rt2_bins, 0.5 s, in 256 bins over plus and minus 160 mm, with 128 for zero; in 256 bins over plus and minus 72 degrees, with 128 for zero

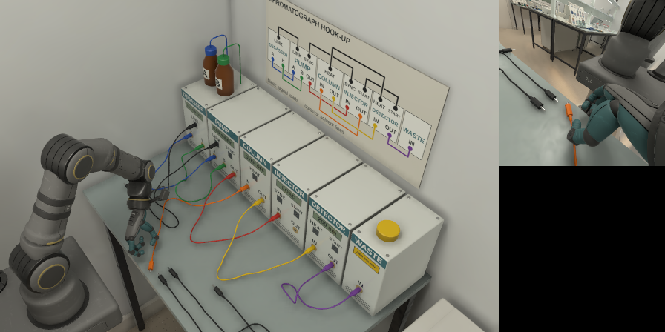R 319 14 36, 16 -44 -88, -97 -25 -5, 14, tips 15 21 91, 14 58 91, 6 37 63. Base. Camera 20 -854 1163, 44 59 -68, 79 -61 -1

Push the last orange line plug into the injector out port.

0 125 128 120 128 129 117 212 128 128 128 128 128 128 128 128 128 128 128 128
